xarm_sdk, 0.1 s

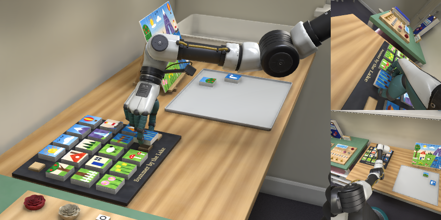R 588 -291 52, -1 0 -100, 53 85 -1, 29, tips 15 17 124, 16 77 126, 6 45 63, -10 43 56, -22 42 51. Base. Camera 733 918 686, -14 -90 -42, -99 15 3
arm.set_servo_cartesian([588.0, -290.7, 52.4, -179.6, -0.3, 148.0])
arm.set_gripper_position(258)
arm.move_thumb(15.1, 16.7, 124.4)
arm.move_index(15.5, 77.0, 125.6)
arm.move_middle(6.1, 44.6, 63.2)
arm.move_ring(-10.3, 43.2, 56.3)
arm.move_little(-21.7, 41.9, 51.3)
base.move(0.0, 0.0, 0.0)

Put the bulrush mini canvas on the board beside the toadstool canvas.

arm.set_servo_cartesian([588.7, -287.1, 49.5, -179.6, -0.3, 150.0])
arm.set_gripper_position(126)
arm.move_thumb(15.0, 25.7, 123.5)
arm.move_index(16.3, 67.6, 124.3)
arm.move_middle(6.1, 44.6, 63.1)
arm.move_ring(-10.4, 43.5, 56.1)
arm.move_little(-21.3, 41.4, 51.7)
base.move(0.0, -0.2, 0.0)
